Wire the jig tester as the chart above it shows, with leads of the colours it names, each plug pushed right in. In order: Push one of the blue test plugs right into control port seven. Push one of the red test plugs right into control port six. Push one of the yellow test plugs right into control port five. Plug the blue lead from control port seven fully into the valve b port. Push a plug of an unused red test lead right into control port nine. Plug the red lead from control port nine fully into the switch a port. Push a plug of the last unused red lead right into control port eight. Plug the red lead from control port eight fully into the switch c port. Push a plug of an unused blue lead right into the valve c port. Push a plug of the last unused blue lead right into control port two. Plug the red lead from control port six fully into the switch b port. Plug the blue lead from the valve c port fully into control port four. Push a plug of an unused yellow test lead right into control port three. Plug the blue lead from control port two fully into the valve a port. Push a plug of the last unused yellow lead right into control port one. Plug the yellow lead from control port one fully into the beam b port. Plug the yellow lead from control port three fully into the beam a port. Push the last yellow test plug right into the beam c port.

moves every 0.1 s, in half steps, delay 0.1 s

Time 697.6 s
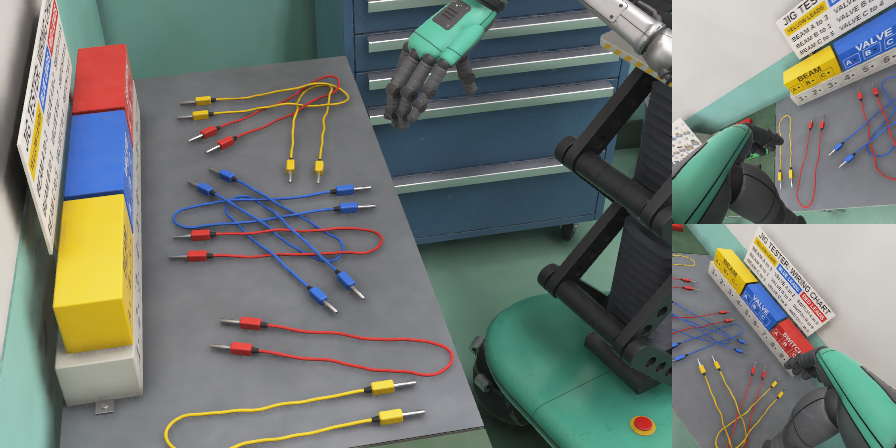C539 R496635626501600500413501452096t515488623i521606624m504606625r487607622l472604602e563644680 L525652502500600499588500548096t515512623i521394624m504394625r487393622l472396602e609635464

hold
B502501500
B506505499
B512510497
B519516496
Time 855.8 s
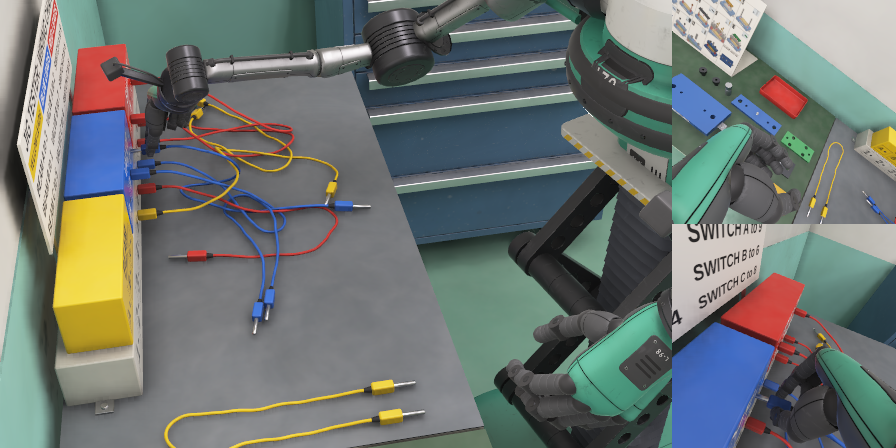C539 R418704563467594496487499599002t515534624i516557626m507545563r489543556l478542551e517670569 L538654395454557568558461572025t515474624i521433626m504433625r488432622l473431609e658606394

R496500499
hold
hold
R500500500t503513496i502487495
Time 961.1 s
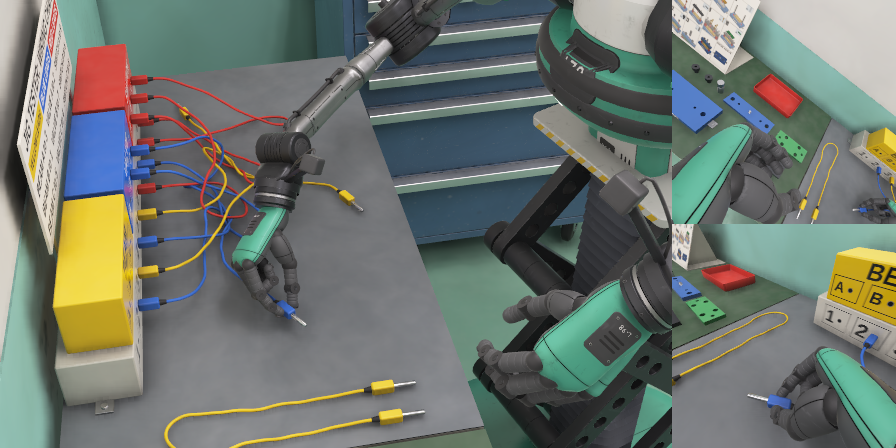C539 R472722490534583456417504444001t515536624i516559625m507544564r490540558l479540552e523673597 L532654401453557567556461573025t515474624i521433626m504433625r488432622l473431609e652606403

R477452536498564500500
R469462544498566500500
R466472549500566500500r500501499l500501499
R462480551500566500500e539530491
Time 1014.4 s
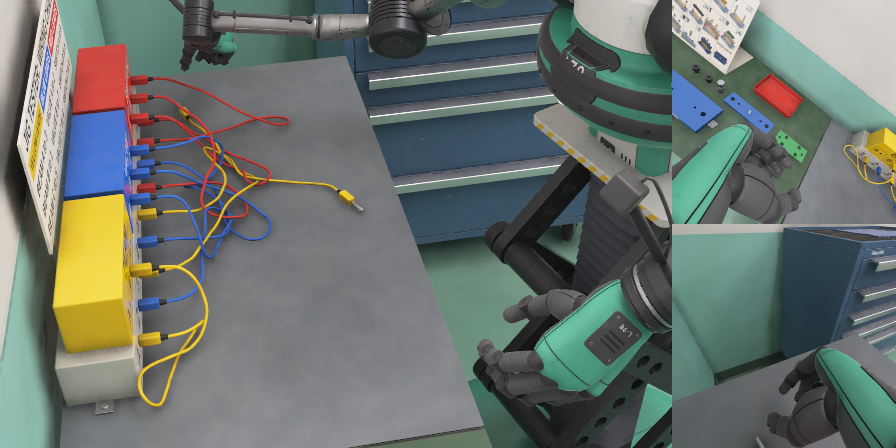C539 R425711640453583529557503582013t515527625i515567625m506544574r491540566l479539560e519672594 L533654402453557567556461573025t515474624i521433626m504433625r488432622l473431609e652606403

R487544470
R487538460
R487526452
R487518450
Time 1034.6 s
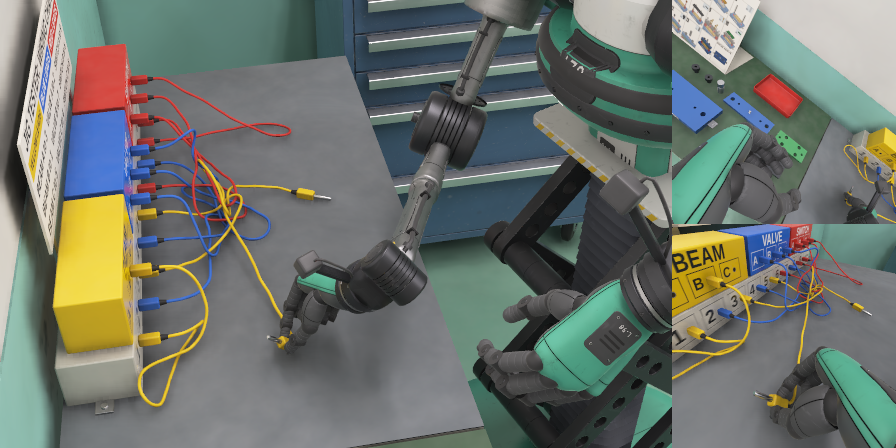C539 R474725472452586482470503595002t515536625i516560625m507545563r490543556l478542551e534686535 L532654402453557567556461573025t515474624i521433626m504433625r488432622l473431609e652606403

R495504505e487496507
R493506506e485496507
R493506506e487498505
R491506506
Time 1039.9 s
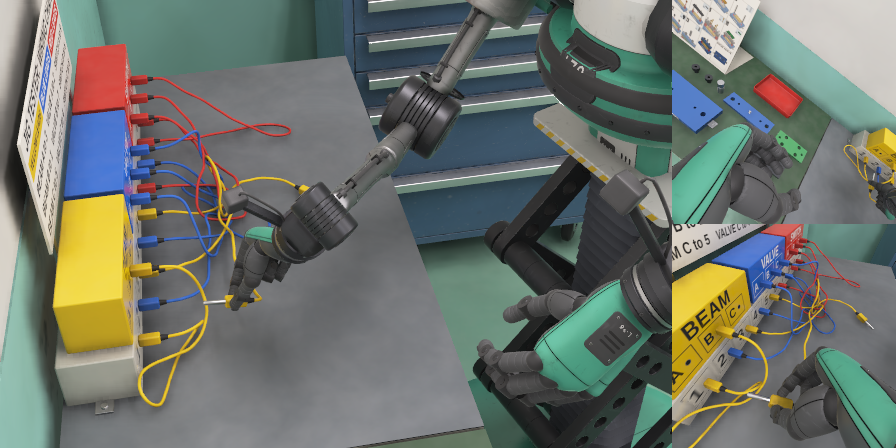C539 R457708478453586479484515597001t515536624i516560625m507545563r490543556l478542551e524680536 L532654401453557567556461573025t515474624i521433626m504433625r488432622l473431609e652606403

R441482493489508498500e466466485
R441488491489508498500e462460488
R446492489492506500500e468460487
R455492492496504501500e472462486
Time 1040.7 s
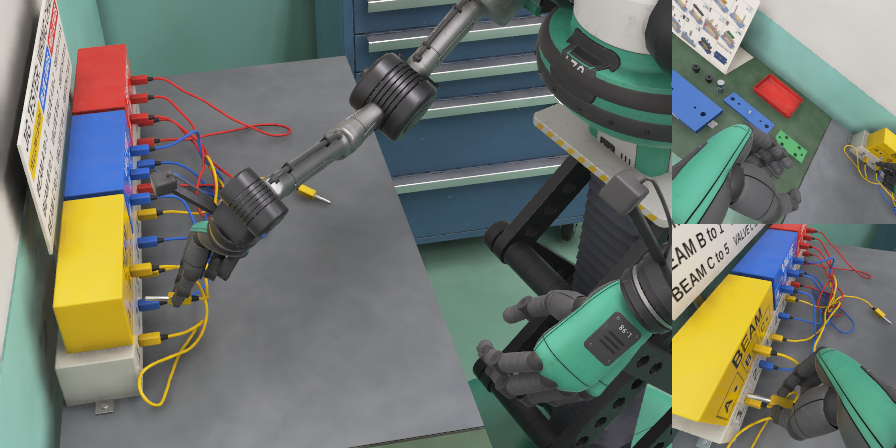C539 R440704475452584475491523597001t515536624i516560625m507545563r490543556l478542551e513668530 L532654401453557567556461573025t515474624i521433626m504433625r488432622l473431609e652605403

hold
hold
hold
hold
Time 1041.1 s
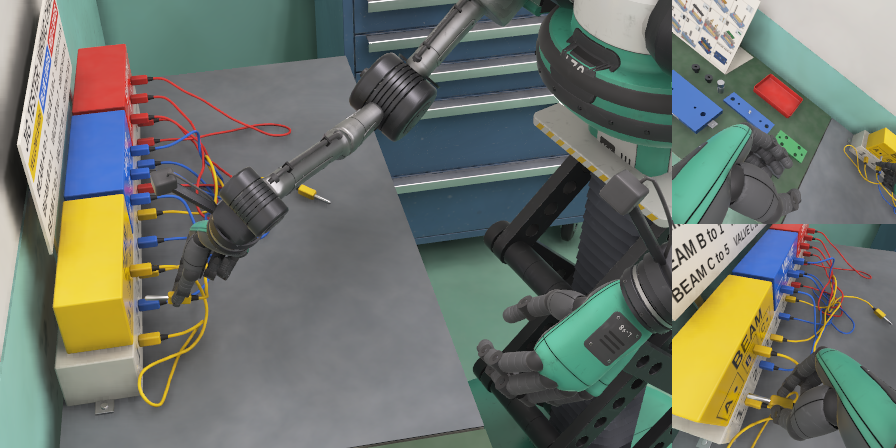C539 R440704475452584475491524597001t515536624i516560625m507545563r490543556l478542551e513668531 L532654401453557567556461573025t515474624i521433626m504433625r488432622l473431609e652605403

hold
hold
hold
hold
Rt502516495
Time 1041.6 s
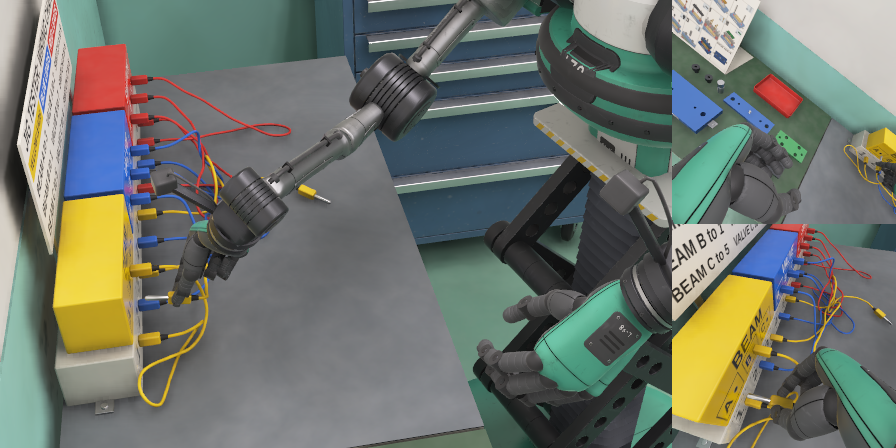C539 R440704475452584475491524597001t515536624i516560625m507545563r490543556l478542551e513668531 L532654401453557567556461573025t515474624i521433626m504433625r488432622l473431609e652605403

hold
hold
hold
R496500501491504488500
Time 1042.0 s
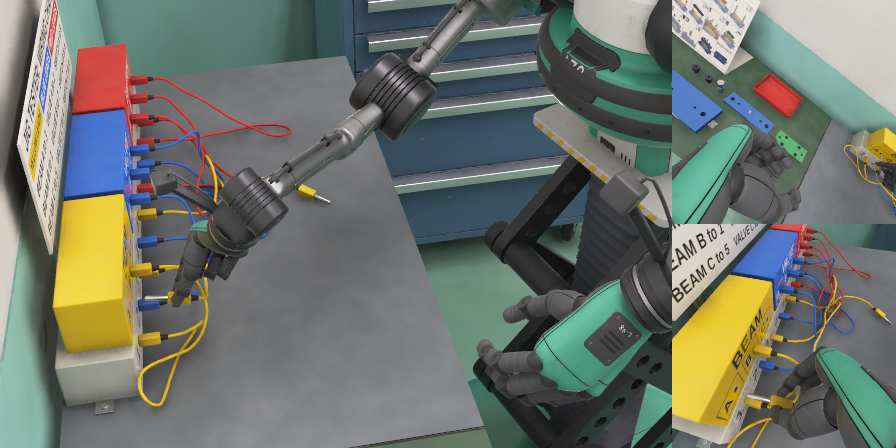C539 R440704475452584475491524597001t515536624i516560625m507545563r490543556l478542551e513668531 L532654401453557567556461573025t515474624i521433626m504433625r488432622l473431609e652605403

R491502504483506477500
R487502505479508472500
R487504505479508472500e480478502
R489504505479508472500e475474506
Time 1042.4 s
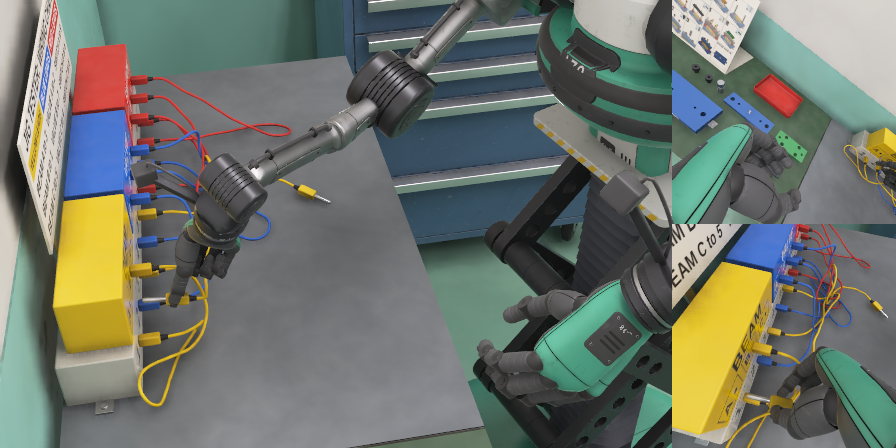C539 R439705475462587469498533594001t515536624i516560625m507545563r490543556l478542551e512666530 L532654401453557567556461573025t515474624i521433626m504433625r488432622l473431609e652605403

R489504506480508474500e479476505
R493500504486504483500
hold
hold
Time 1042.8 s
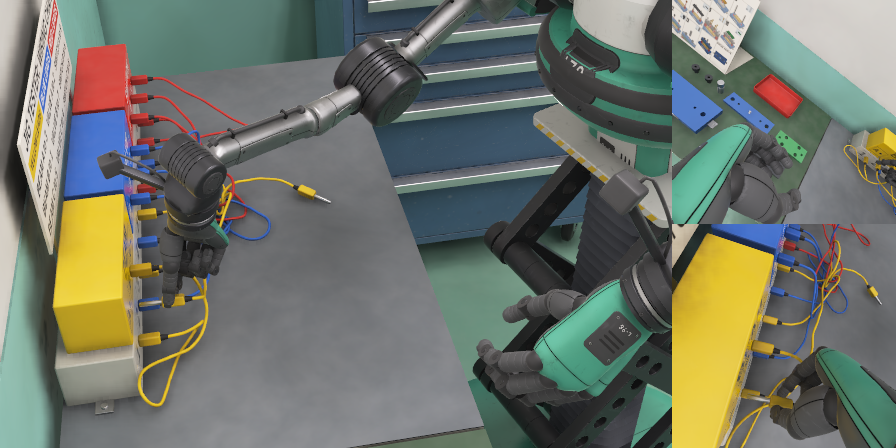C539 R437705476475587458509545589001t515536624i516560625m507545563r490543556l478542551e508662531 L532654402453557567556461573025t515474624i521433626m504433625r488432622l473431609e652606403

hold
hold
hold
hold
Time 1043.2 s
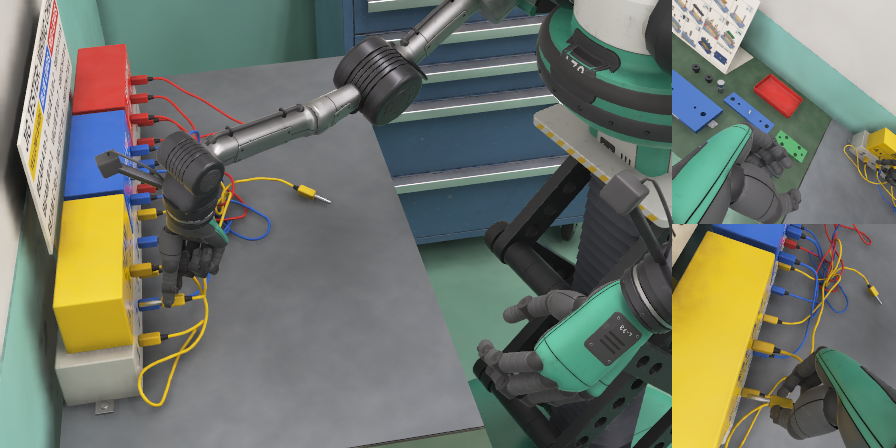C539 R437705476475587458509545589001t515536624i516560625m507545563r490543556l478542551e508662531 L532654401453557567556461573025t515474624i521433626m504433625r488432622l473431609e652606403

hold
hold
hold
hold
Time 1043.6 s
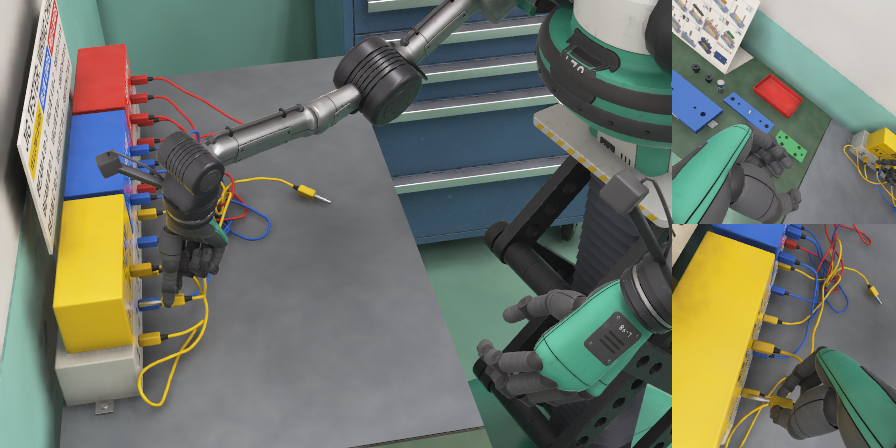C539 R437705476475587458509545589001t515536624i516560625m507545563r490543556l478542551e508662531 L532654401453557567556461573025t515474624i521433626m504433625r488432622l473431609e652606403

hold
hold
hold
hold
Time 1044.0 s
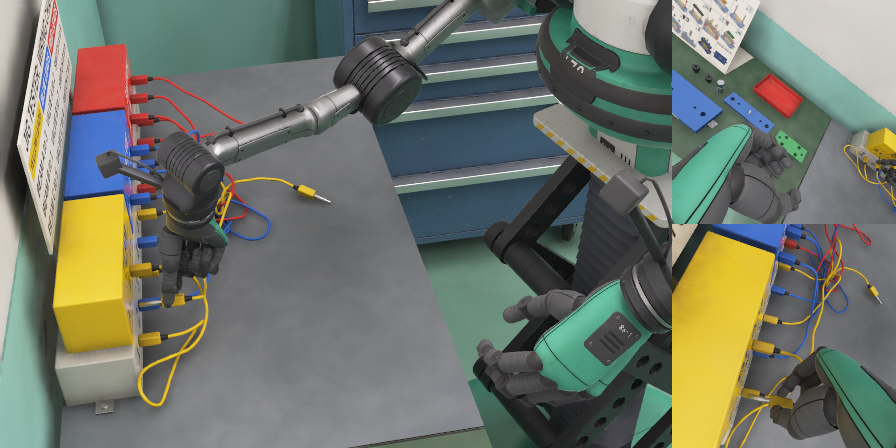C539 R437705476475587458509545589001t515536624i516560625m507545563r490543556l478542551e508662531 L532654401453557567556461573025t515474624i521433626m504433625r488432622l473431609e652606403

hold
Rt503516494
hold
hold
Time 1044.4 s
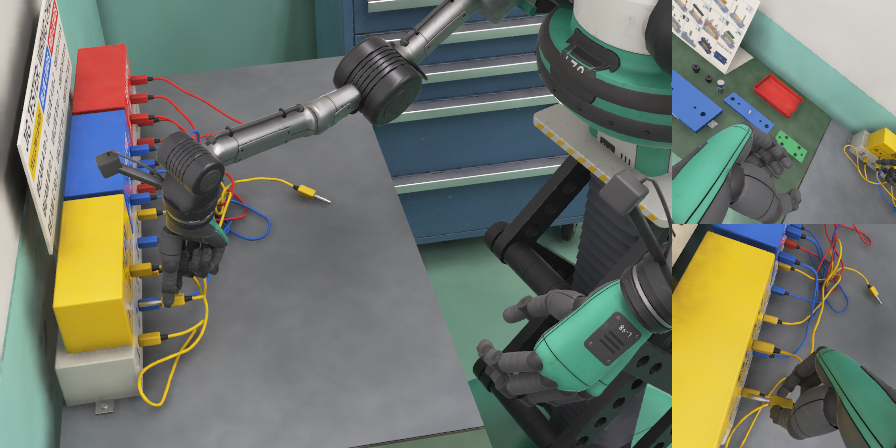C539 R437705476475587458509545589001t516536624i516560625m507545563r490543556l478542551e508662531 L532654401453557567556461573025t515474624i521433626m504433625r488432622l473431609e652606403

hold
hold
hold
hold
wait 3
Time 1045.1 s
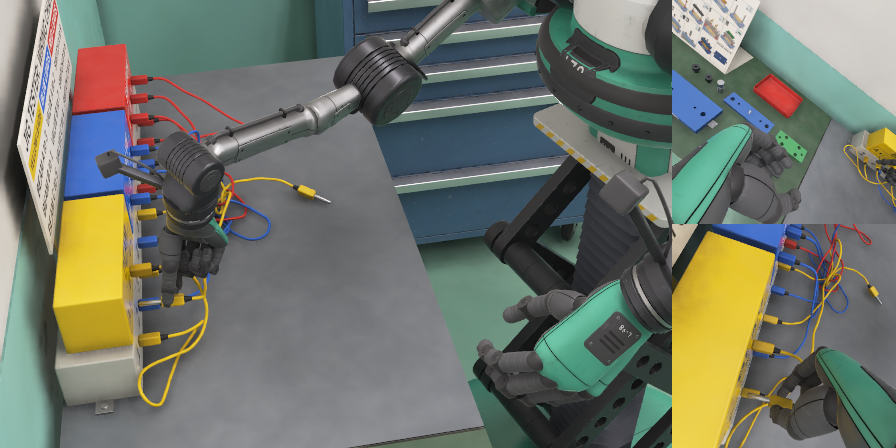C539 R437705476475587458509545589001t516536624i516560625m507545563r490543556l478542551e508662531 L532654401453557567556461573025t515474624i521433626m504433625r488432622l473431609e652606403

hold
hold
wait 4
R498498500
R496496499500494500500
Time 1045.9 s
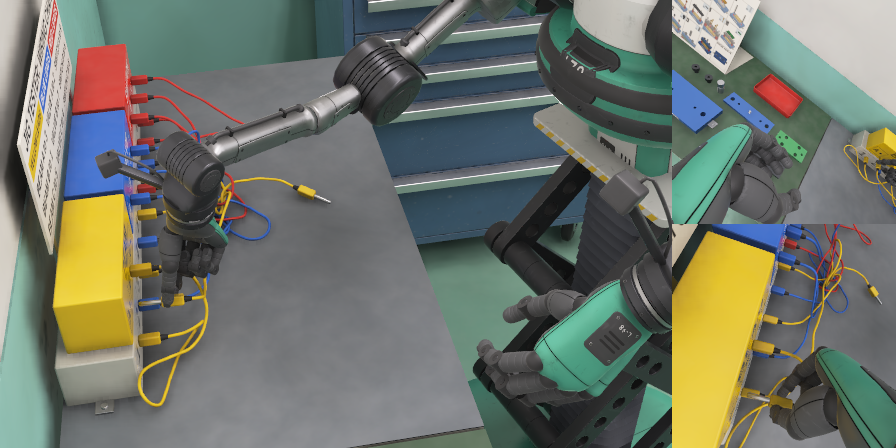C539 R437705476475587458509545589001t516536624i516560625m507545563r490543556l478542551e508662531 L532654401453557567556461573025t515474624i521433626m504433625r488432622l473431609e652606403

R492496500498490498500
R492496500
R490496500
R491496498
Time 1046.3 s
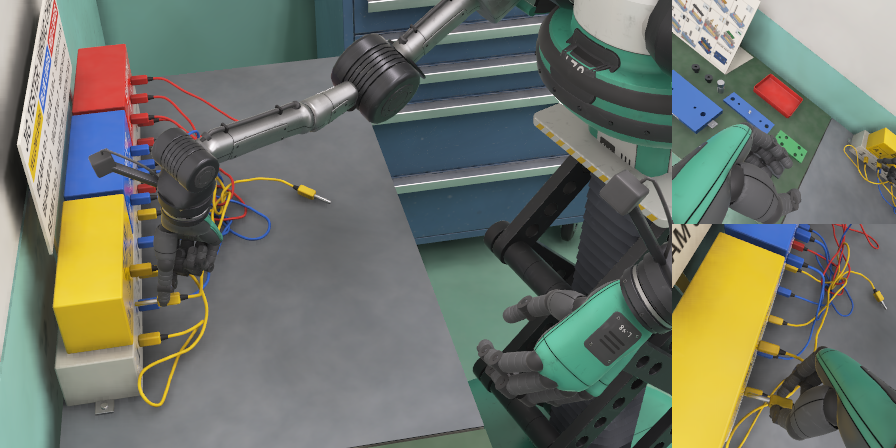C539 R436704476478587456506546589001t516536624i516560625m507545563r490543556l478542551e507661531 L532654401453557567556461573025t515474624i521433626m504433625r488432622l473431609e652606403

R491498498
R493500497
R494500499
R496500499
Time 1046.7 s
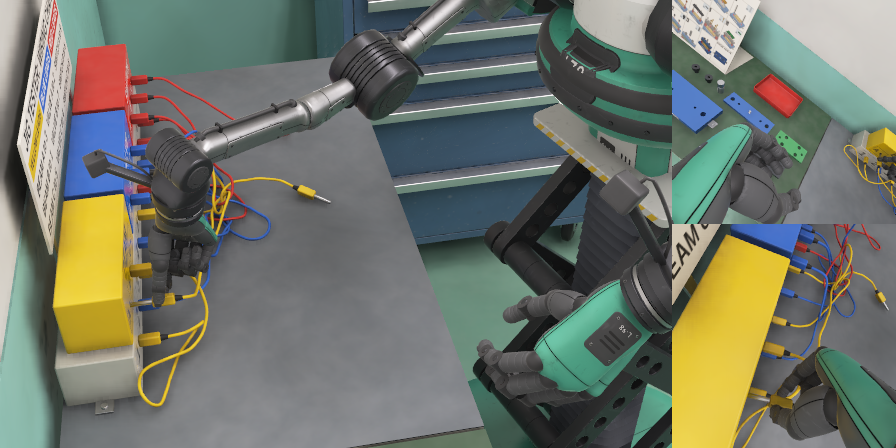C539 R434704475478587456506546589001t516536624i516560625m507545563r490543556l478542551e507659530 L533654401453557567556461573025t515474624i521433626m504433625r488432622l473431609e652606403

R494498499
R494500499
R494500499
R494500499
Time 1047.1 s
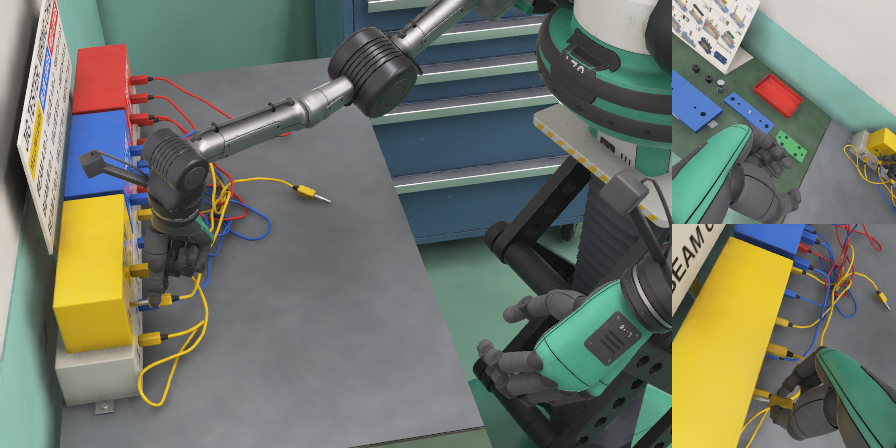C539 R433704475478587456506546589001t515536624i516560625m507545563r490543556l478542551e506657529 L533654401453557567556461573025t515474624i521433626m504433625r488432622l473431609e652606403

R489500498
R489500498
R487500497
R485500497e490474494
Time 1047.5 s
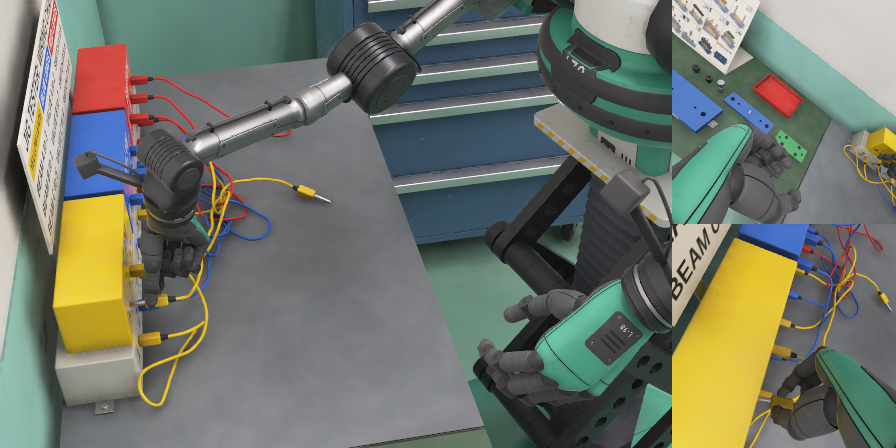C539 R432704475478587456506546589001t514536624i516560625m507545563r490543556l478542551e506655528 L533654402453557567556461573025t515474624i521433626m504433625r488432622l473431609e652606403

R485500497e491476496
R488500501500500502500t506515495
R496502499
hold
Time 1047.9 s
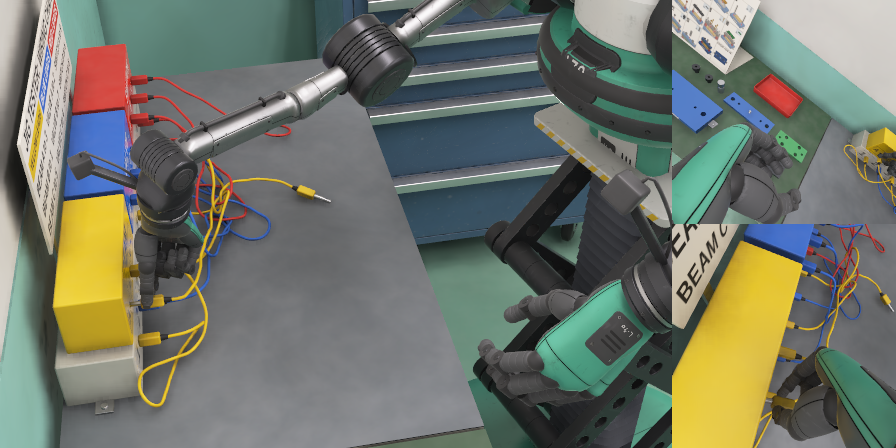C539 R430704475477587457506546589001t513536624i516560625m507545563r490543556l478542551e505652527 L533654401453557567556461573025t515474624i521433626m504433625r488432622l473431609e652606403

hold
R498502500t506513496i503484494
R500502500t503505499i501493498
Rt500499500i500501500
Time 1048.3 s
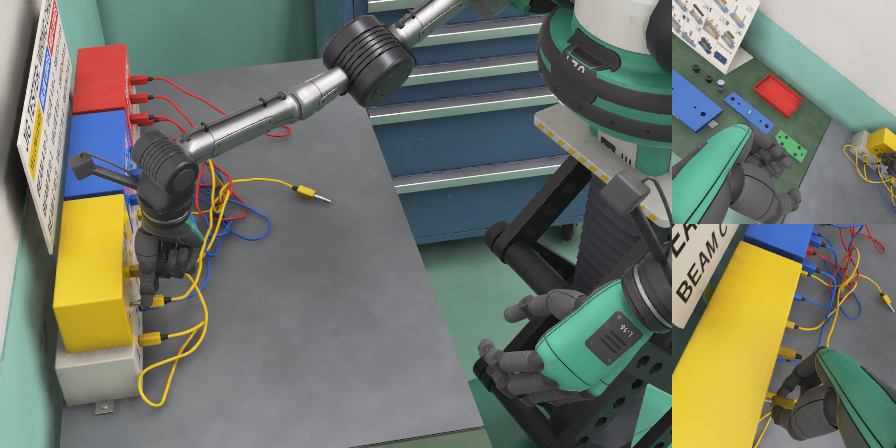C539 R430704475477587457505546589001t514536624i516560625m507545563r490543556l478542551e505652527 L533654402453557567556461573025t515474624i521433626m504433625r488432622l473431609e652606403

R502502502
R513502501498502509500t500499500i500502500
R524502505496504519500t500498500i499502500
R530504508493506526500t500497500i500503500
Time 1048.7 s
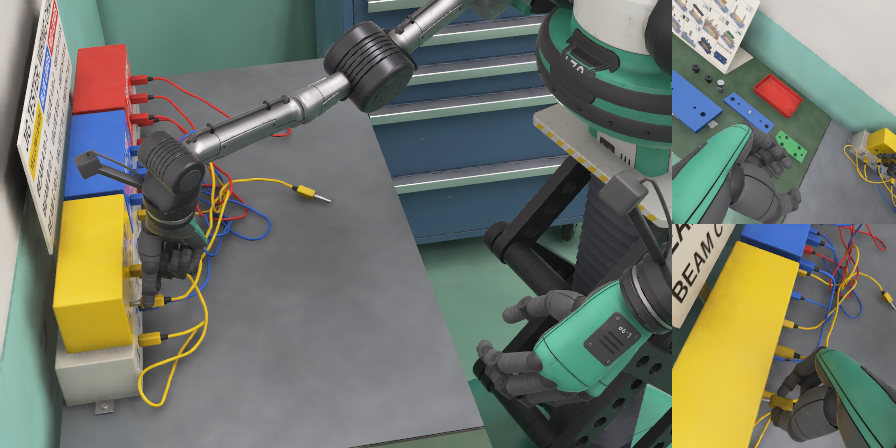C539 R431705475473586456504546588005t513534624i516562625m507545563r490543556l478542551e505655529 L532654401453557567556461573025t515474624i521433626m504433625r488432622l473431609e652606403

R530502508494506528500
R530504506494506528500t500498500i500501500m500500501r500500501l500500501
R528504504495504526500t501498500m500498504r500500503l500498503
R517504504495504515500m500499506r500499504l501497504
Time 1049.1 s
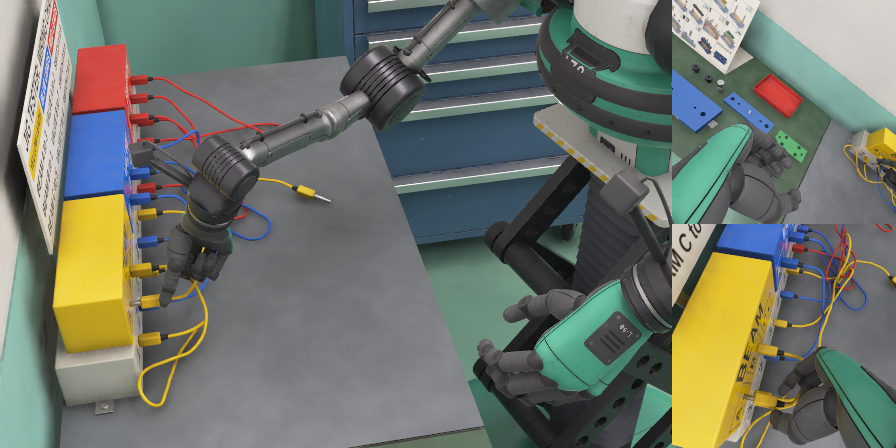C539 R436705476456577455498550587009t513531624i516564625m507545563r490543556l478542551e510669539 L533654401453557567556461573025t515474624i521433626m504433625r488432622l473431609e652606403

Rm500499504r500498507l501499504
Rt501499500m500500503r500499504l501498503
Rt501503500i500498500m500500506r500499506l501499505
Rt501505500i500496500
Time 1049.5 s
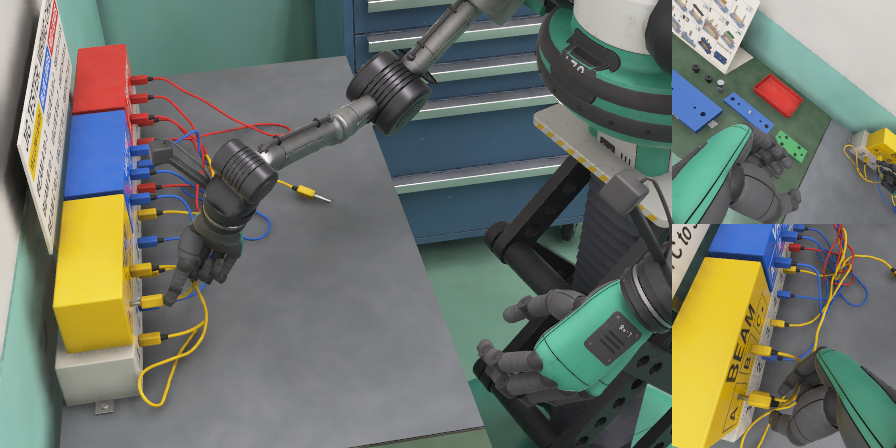C539 R438706476452574454497551586009t515530624i515564625m507543570r490541563l479539556e512673542 L532654401453557567556461573025t515474624i521433626m504433625r488432622l473431609e652606403

R502498500i500495500l500500503
Rt500505500i500495500
Rt500504500i501495500
R500500500t500504500i501495500
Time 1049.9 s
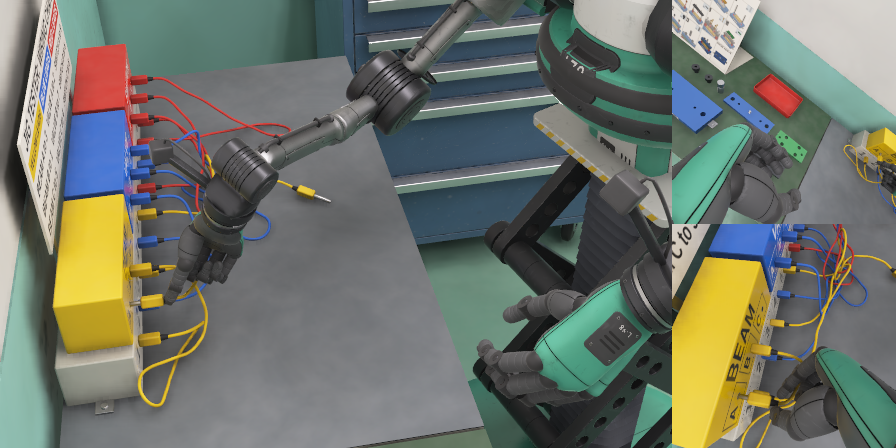C539 R438705476452574454497551586001t515535624i516559626m507543574r490540566l479539559e512673542 L533654401453557567556461573025t515474624i521433626m504433625r488432622l473431609e652606403

Rt500504500i501495500
Rt500504500i501495500
Rt500503499i500497499
Rt501510497i501490497m500500499r500500498l500501499
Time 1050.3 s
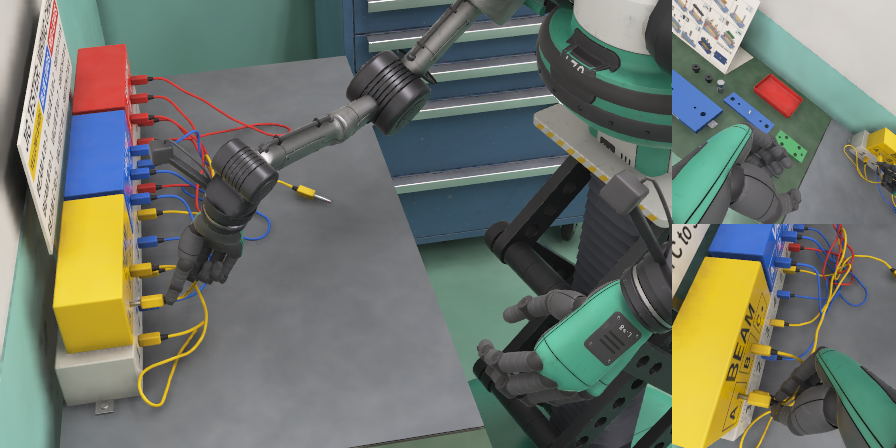C539 R438705476452575454497551586000t515538625i517555626m507543574r490540566l479539559e512673542 L533654401453557567556461573025t515474624i521433626m504433625r488432622l473431609e652606403

Rt501515495i502484494m500500497r500500497l501500497
Rt502517494i503483494l501501497
Rt501512496i502488496m500500497r500500497
R496500499t501508497i502491497m500500497r500500497l500500498
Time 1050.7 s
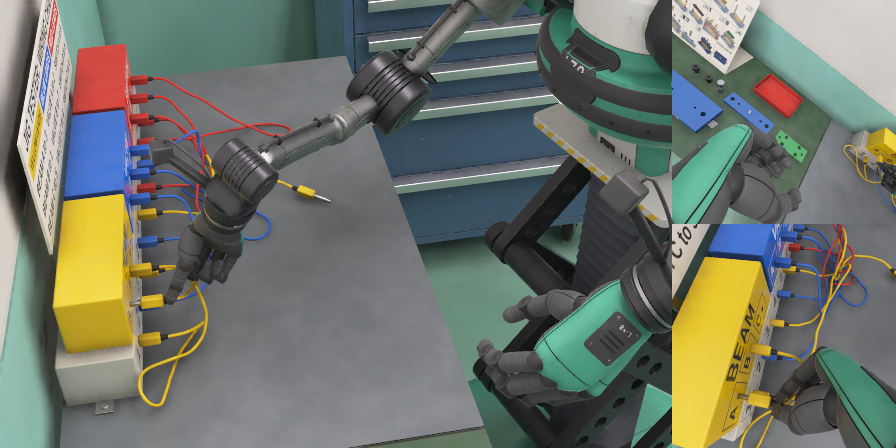C539 R438705476452575454497551586000t515539625i516554626m507543571r490540563l479539557e512673542 L533654401453557567556461573025t515474624i521433626m504433625r488432622l473431609e652606403

R492500500i501491497m500500497l500500498
R489500498r499501498l500501498
R485500497m500501499
R483500498t502509498
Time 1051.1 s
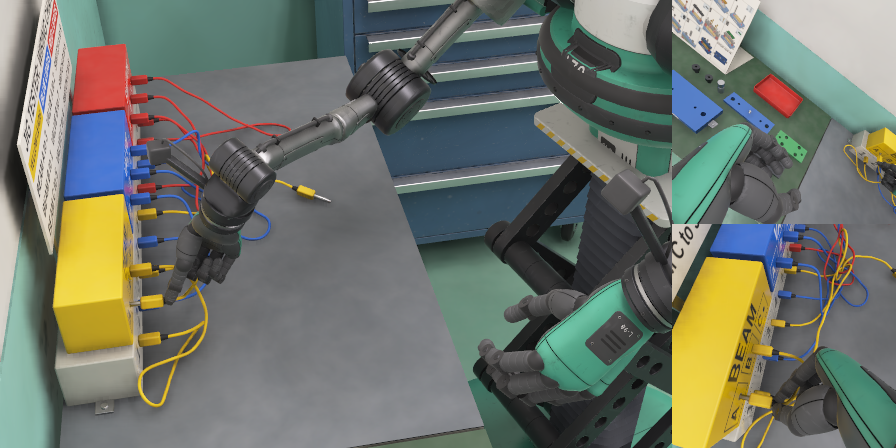C539 R437705476452575454497551586000t513539624i516554626m507543568r490541560l479540554e512673541 L533654402453557567556461573025t515474624i521433626m504433625r488432622l473431609e652606403

R481500498
R481500498500500502500l500500501
R477502497
R474502495
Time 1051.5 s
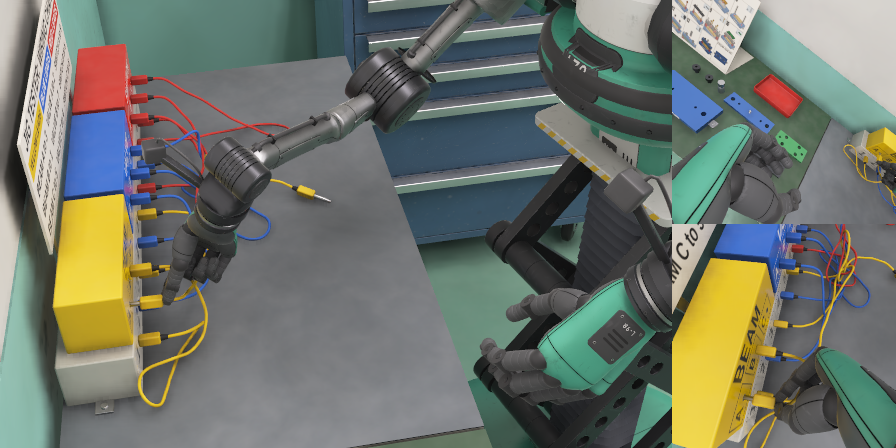C539 R436705476452575454497551586000t511540624i516555626m507544568r490541560l478541555e511671540 L533654402452557567556461573025t515474624i521433626m504433625r488432622l473431609e652606404

R471502496
R466504495
R464504496
hold
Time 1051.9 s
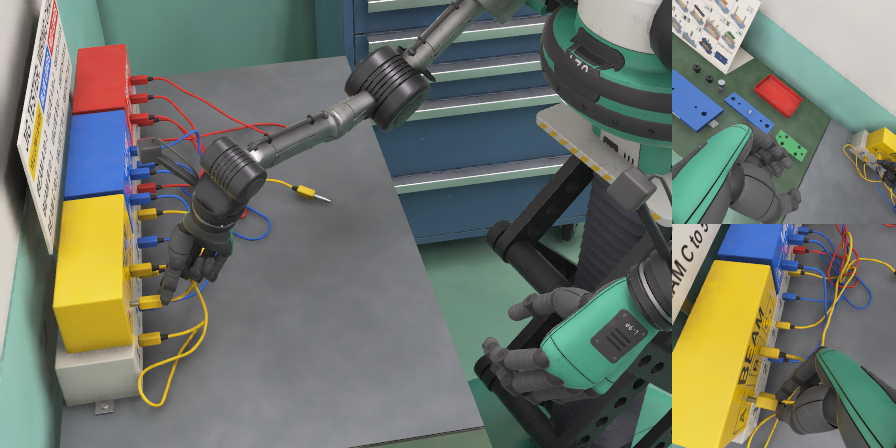C539 R434704476452575454497551586000t506540623i516557627m507544568r490541560l478541555e511670539 L534654402452557567556461573025t515474624i521433626m504433625r488432622l473431609e652606404

hold
hold
hold
R489510498502500502500t513507499
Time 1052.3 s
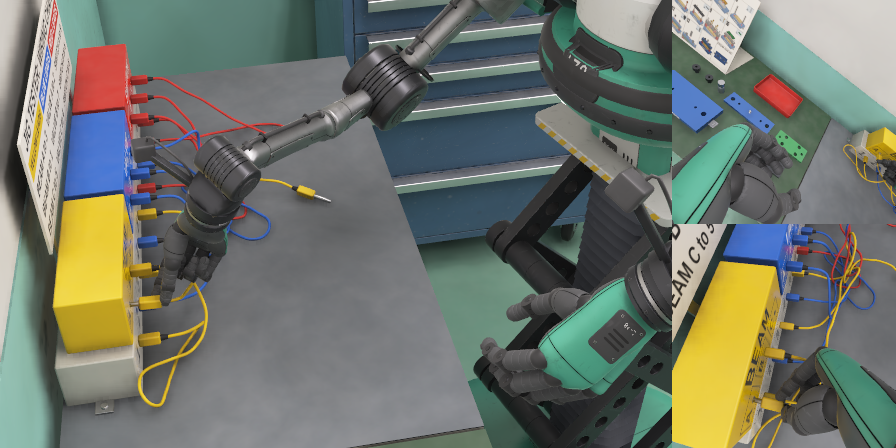C539 R433704476452575454497551586000t502541623i516556627m507544568r490541560l478541555e510670539 L533654402452557567556461573025t515474624i521433626m504433625r488432622l473431609e652606403

R496510499505500503500t512502500i501493498m500499502r500500502l501499501e497498503
R501510496516498507500t510494501i500503499m500499504l500500502
R507508492525494509500t509488501i499510499m499500506r500501503l500500502
R510508492531494510500t510488501i499512499r500500502l500500502
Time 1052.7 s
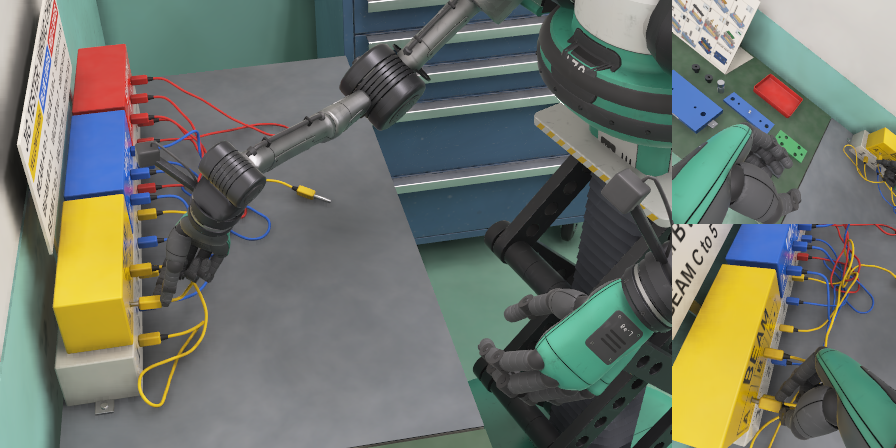C539 R434704476451576458494545589000t505538623i516557626m507543571r490541562l478540556e510669539 L533654402453557567556461573025t515474624i521433626m504433625r488432622l473431609e652606403

R510506492529494512500t511487502i499511499r500500502
R509502494520496508500i500504500m500500501r500500502l500500501
R506500499t502498500r500500502l500500501
Rt499501500
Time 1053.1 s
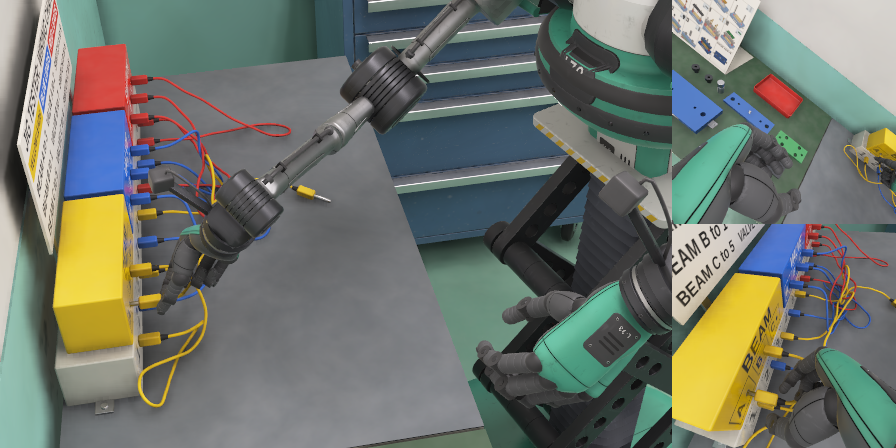C539 R435706475447580470489529595016t517525624i515568625m506544574r490541564l478540558e510668535 L532654401453557567556461573025t515474624i521433626m504433625r488432622l473431609e652606403

Rt498502500r500499501
Rl501499501
R502498500
R505498503t500505499i500495499m500500499l501499500
R507496505t500502500i500498500m500499500l501500500
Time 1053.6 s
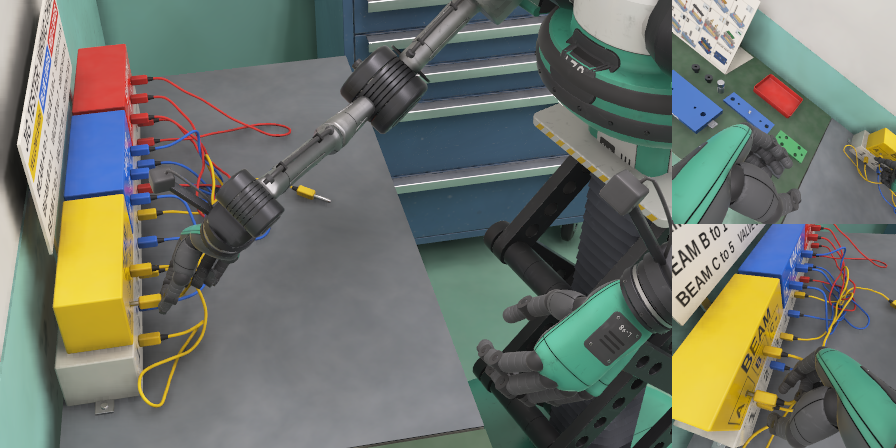C539 R436705475447580470489529595014t515527624i516567625m506544574r490541566l479539559e511668535 L532654401453557567556461573025t515474624i521433626m504433625r488432622l473431609e652606403

R505496505t500503499i500497499
R505496503500498498500t501507498i501493498m500500498r500500498l500500499
R502498502t500501500i500499500m500501500r500499500l500500501
R500500500500500500500t500504499i500496499m500500499r500500499l500500499
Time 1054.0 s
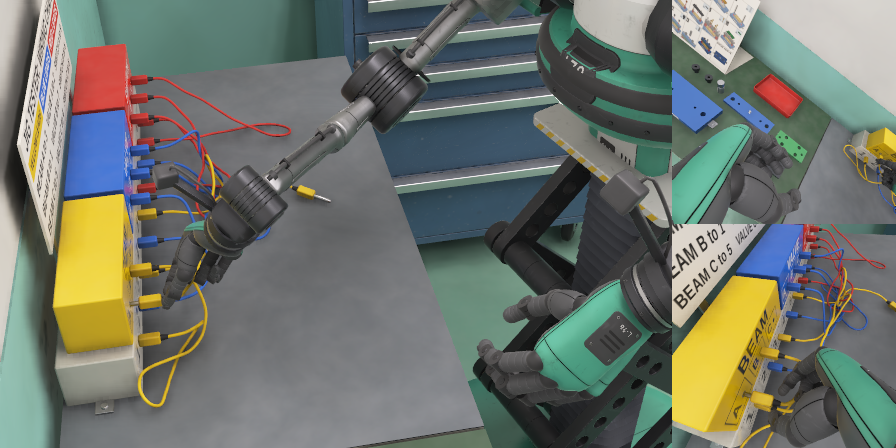C539 R437705476448580469488529595007t515531623i516563624m506543574r490541566l479539559e511669536 L533654401453557567556461573025t515474624i521433626m504433625r488432622l473431609e652606403

Rt500507498i501493498m500500497r500500497l500500497
Rt499501501i499499501m500500501r500500501l500500501
Rt499499502
Rt499498502i499502502
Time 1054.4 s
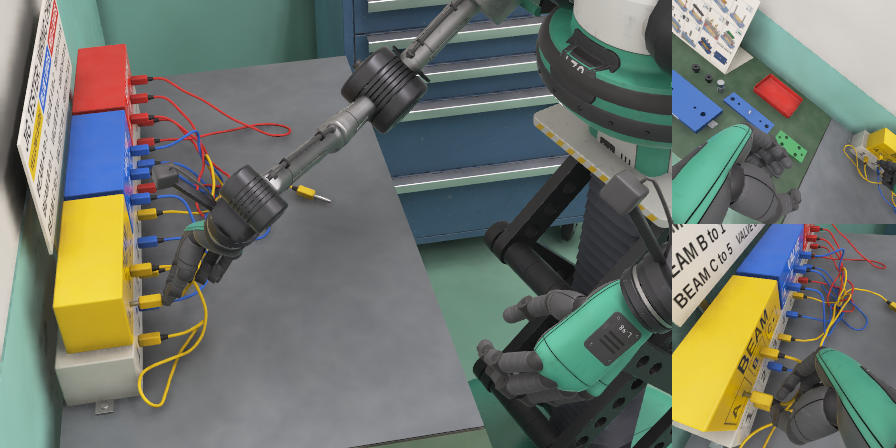C539 R437705476448580469488529595000t516537622i517557623m506543571r490540564l478539557e511669536 L532654401453557567556461573025t515474624i521433626m504433625r488432622l473431609e652606403

Rt500502501i500497501
Rt500505500i500495500
Rt500505500i501495500
Rt500505500i501494500
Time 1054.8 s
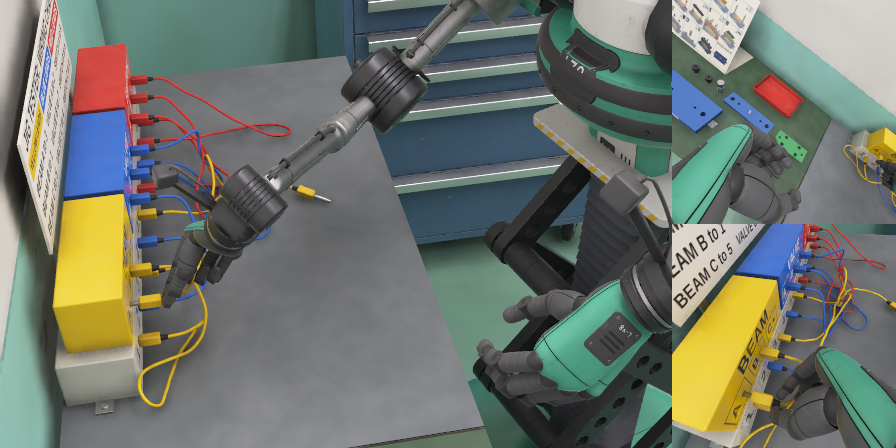C539 R437705476448580469488529595000t515536625i516558626m506544574r490540566l478539560e511669536 L532654401453557567556461573025t515474624i521433626m504433625r488432622l473431609e652606403

Rt500502500i500498500
Rt501507498i501492497m500500499r500500499l501500499
Rt501514495i502485494m500500497r500500497l501500497
Rt501511497i502490497
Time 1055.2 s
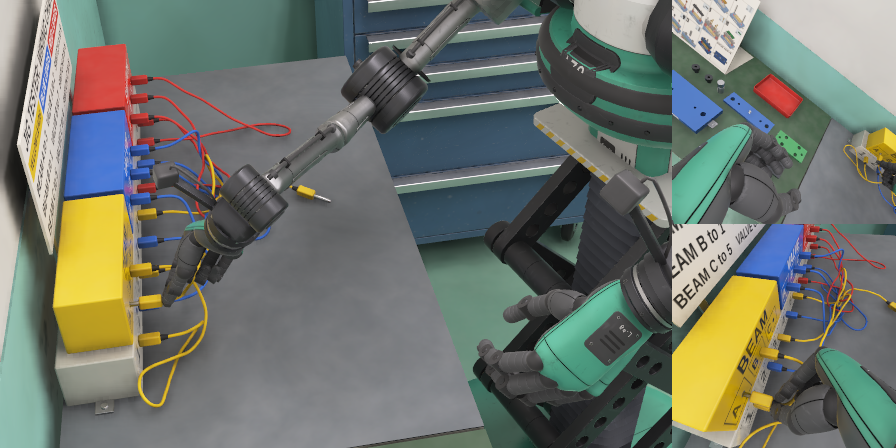C539 R437705476448580469488529595000t515538625i516554626m506544574r490540566l478539560e511669536 L533654402453557567556461573025t515474624i521433626m504433625r488432622l473431609e652606403

Rm500500497r500500497
R498500498t501513497i502491497m500500497r500500497l500500498
R495500497i501491497m500500497l500500498
R491500498r500501498l500501498
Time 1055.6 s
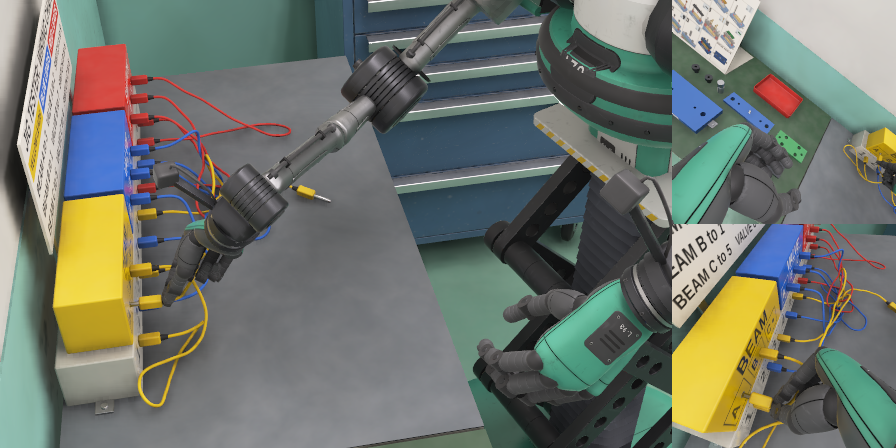C539 R437705476448580469488529595000t514538625i517551625m506544570r490540562l479539556e510668536 L533654402453557567556461573025t515474624i521433626m504433625r488432622l473431609e652606403

R489502498t502512497i501493497
R487504497t502512497
R483504498
R481504496
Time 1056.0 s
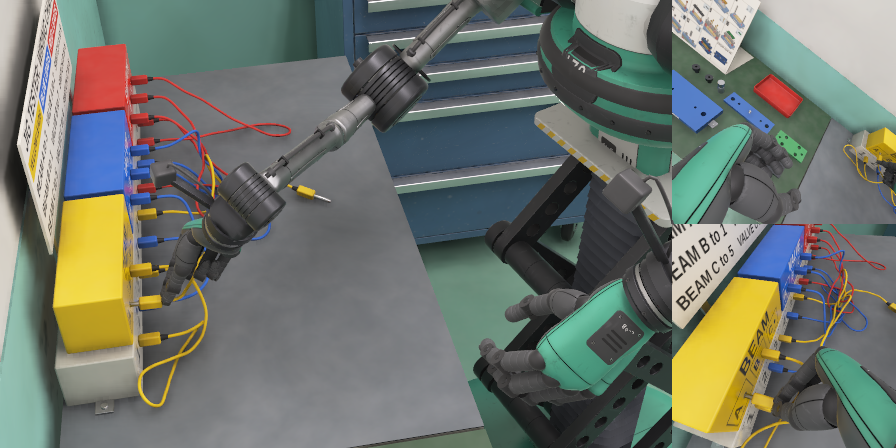C539 R436704476448580470489529595000t513540625i517549625m506544568r490541561l479540555e510668535 L533654402452557567556461573025t515474624i521433626m504433625r488432622l473431609e652606403

R476504495
R474504495t503513496i501492497
R470504494
R470504494
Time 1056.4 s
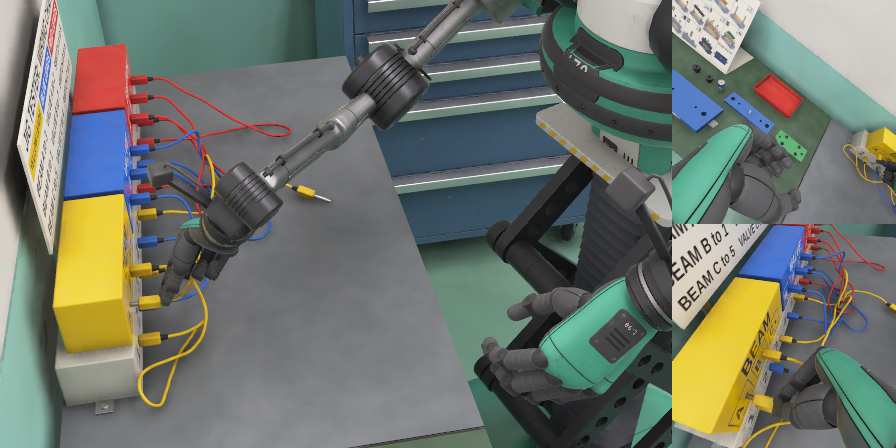C539 R436704476448580470489529595000t512540626i517549625m506544568r490541561l479540555e510667534 L534654402452557567556461573025t515474624i521433626m504433625r488432622l473431609e652606404

R472506496
R479504497
hold
hold
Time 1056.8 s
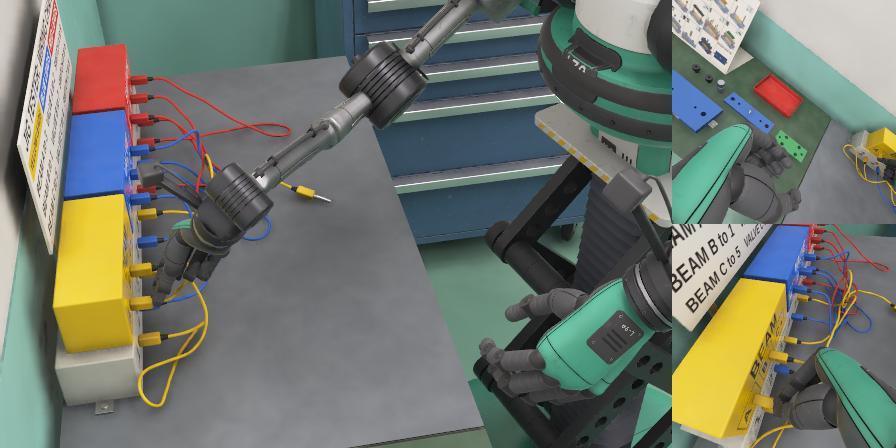C539 R433704475448580470489529595000t512540625i517549625m506544568r490541561l479540555e509666533 L533654402452557567556461573025t515474624i521433626m504433625r488432622l473431609e652606403

hold
R494502499500500500500t504512497r500501500
R504500501t503506498i500498499m500500501r500500501l500500501
R507500503t503495500i499509501m500500504r500500502l501499503
